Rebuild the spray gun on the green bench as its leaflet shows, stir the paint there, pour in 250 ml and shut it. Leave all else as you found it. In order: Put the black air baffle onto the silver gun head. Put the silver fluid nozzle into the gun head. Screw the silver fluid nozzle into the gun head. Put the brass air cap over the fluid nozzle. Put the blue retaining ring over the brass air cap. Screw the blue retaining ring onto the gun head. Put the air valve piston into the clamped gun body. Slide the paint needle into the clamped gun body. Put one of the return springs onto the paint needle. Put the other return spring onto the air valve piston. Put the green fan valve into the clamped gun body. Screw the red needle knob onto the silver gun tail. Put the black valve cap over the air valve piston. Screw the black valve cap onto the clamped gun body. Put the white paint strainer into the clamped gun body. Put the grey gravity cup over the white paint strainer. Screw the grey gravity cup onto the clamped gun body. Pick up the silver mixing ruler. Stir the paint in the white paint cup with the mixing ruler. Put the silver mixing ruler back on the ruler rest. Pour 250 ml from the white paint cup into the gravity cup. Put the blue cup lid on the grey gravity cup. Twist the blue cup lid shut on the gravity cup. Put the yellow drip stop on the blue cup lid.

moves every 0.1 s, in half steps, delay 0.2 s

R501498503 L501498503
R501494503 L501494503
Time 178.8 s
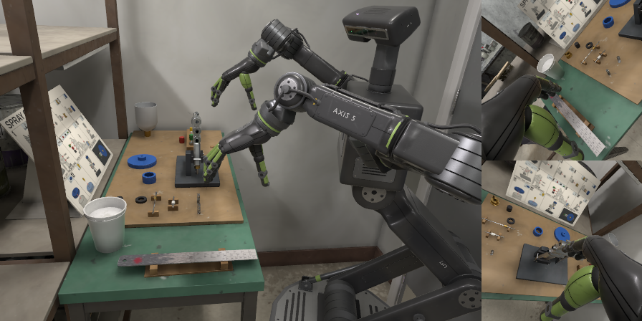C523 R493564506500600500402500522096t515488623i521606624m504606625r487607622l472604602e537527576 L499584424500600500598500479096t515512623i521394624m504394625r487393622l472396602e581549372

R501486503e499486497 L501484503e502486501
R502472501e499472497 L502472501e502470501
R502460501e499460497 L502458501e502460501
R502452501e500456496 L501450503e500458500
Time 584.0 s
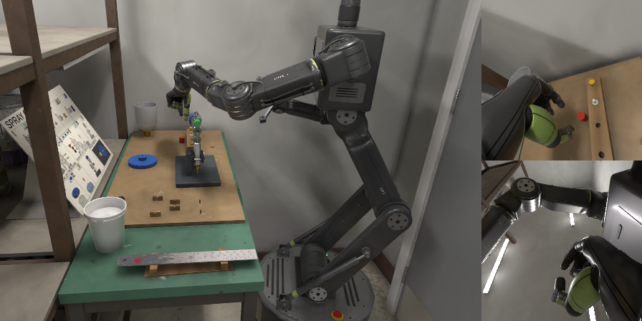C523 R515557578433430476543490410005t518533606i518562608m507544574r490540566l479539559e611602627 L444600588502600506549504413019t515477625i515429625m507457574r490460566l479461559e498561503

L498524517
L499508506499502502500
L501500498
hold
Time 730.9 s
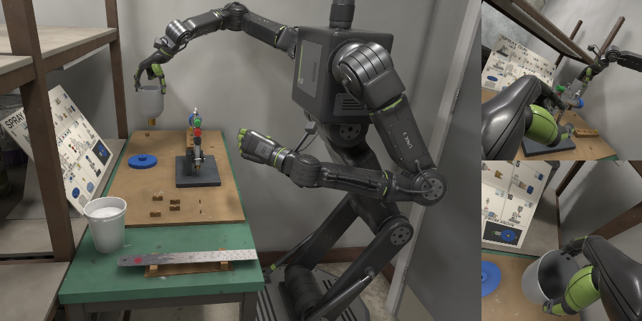C523 R420568565500600500404499528082t515500624i524597625m506597625r490542556l478542551e491508619 L506582494477515596590540515014t516474624i515433625m507456573r490460566l478461560e613595449

R571428419499464497500e510462489
R574422427498462499500
R578420438500458500500
R581420449500454500500
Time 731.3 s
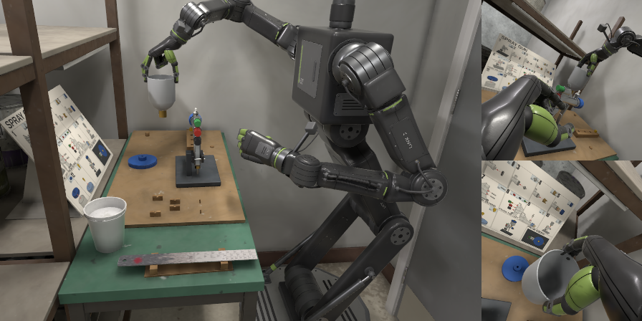C523 R434554547500600500400500503082t515500624i524597626m506597625r490543556l478542551e492500616 L506582494477515596590540515014t516474624i515433625m507456573r490460566l478461560e613595449

R574434463499454497500
R558456477499458497500
R538484490498468499500
R520508496498478499500
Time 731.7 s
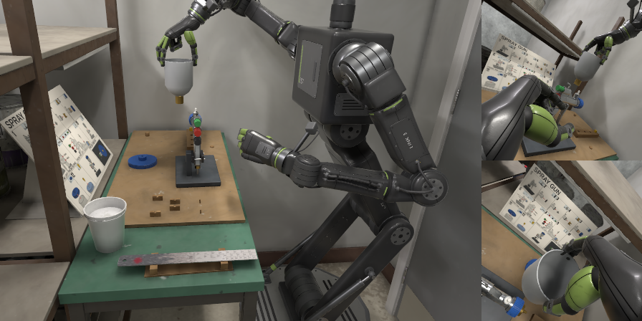C523 R450539537500600501404500471082t515500624i524597626m506597625r490543556l478542551e496495617 L506582494477515596590540515014t516474624i515433625m507456573r490460566l478461560e613595449

R507516499500488500500
hold
hold
R503498499498500499500
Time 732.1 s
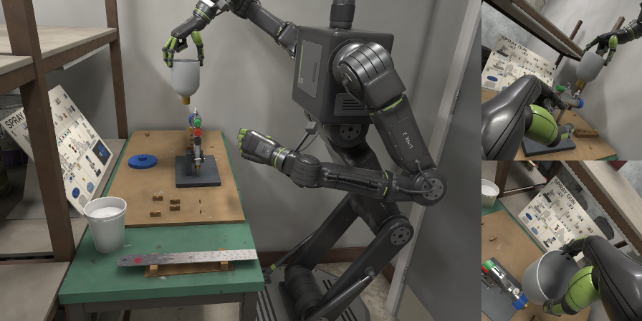C523 R454541536500600501409500458082t515500624i524597626m506597625r490543556l478542551e497497620 L506582494477515596590540515014t516474624i515433625m507456573r490460566l478461560e613595449

hold
hold
R500498500
hold
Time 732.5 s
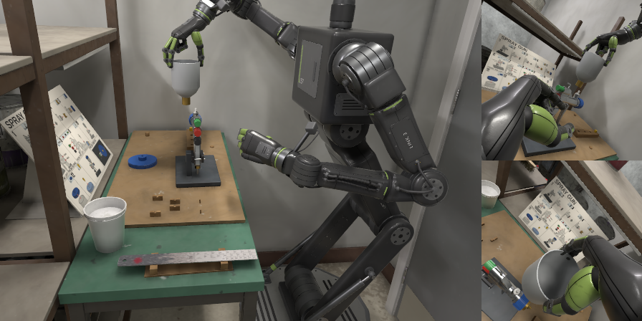C523 R454541536500600500409500458082t515500624i524597626m506597625r490543556l478542551e497497621 L506582494477515596590540515014t516474624i515433625m507456573r490460566l478461560e613595449

R499500502
hold
R500498500
hold
hold
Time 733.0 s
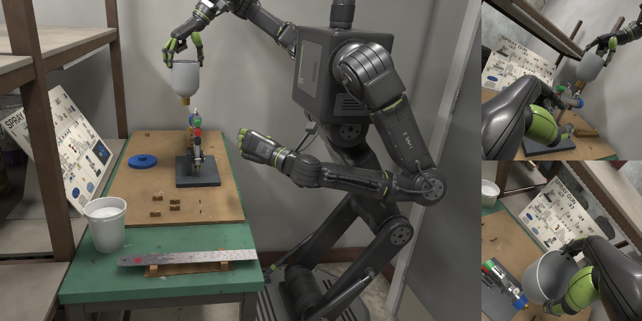C523 R454541536500600500409500458082t515500624i524597626m506597625r490543556l478542551e497497621 L506582494477515596590540515014t516474624i515433625m507456573r490460566l478461560e613595449

R514496494502500501500
R528494489e504484493
R536492486502500501500e505480494
R538496486
R530508488
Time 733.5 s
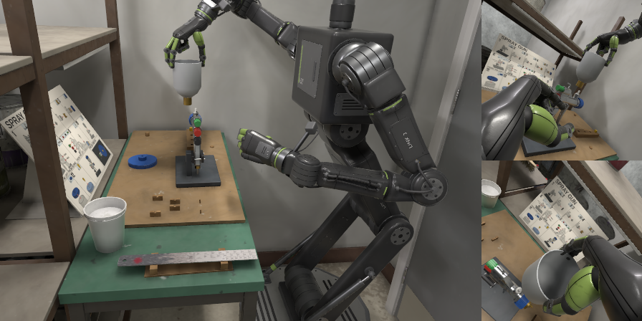C523 R456541535500600501409500458082t515500624i524597626m506597625r490543556l478542551e497496620 L506582494477515596590540515014t516474624i515433625m507456573r490460566l478461560e613595449

R519518494
R508522497
R503520499
hold
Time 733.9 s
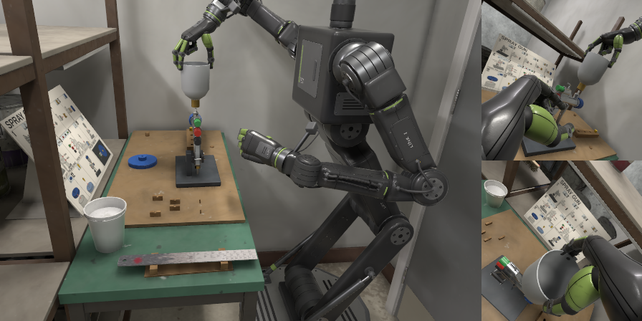C523 R462542533499600501409500458082t515500624i524597626m506597625r490543556l478542551e497494619 L506582494477515596590540515014t516474624i515433625m507456573r490460566l478461560e613595449

R502502501
R503498499502500501500
hold
hold
